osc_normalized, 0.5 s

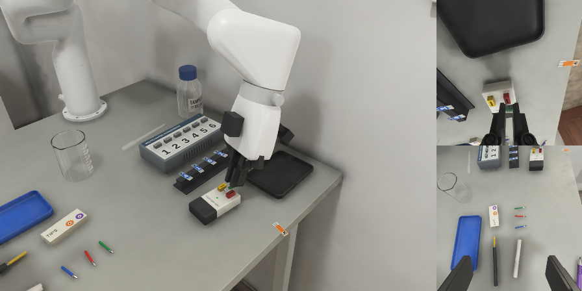R 464 -132 978, -3 57 -82, 97 -17 -15, 89. L 637 251 858, -8 -34 -94, 90 -42 8, 9. Camera 910 -198 1298, -47 67 -58, 83 56 -2

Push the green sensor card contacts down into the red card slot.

[0.000, -0.001, 0.000, 0.000, 0.000, 0.000, -1.00, -0.013, -0.038, 0.093, 0.333, -0.333, -0.310, 1.00]
